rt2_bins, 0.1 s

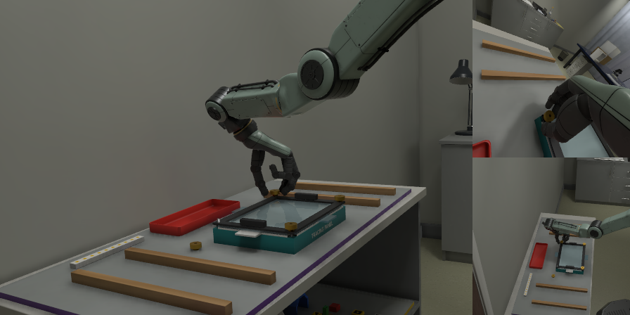R 489 -465 80, 0 0 -100, -92 -38 0, 31, tips 19 31 148, 31 81 149, 8 81 150, -13 48 80. Base. Camera 275 878 370, 22 -96 -15, -97 -22 -6

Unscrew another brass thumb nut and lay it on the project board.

0 128 128 128 128 128 131 205 128 131 128 128 125 128 128 126 128 128 128 128 128 128 128
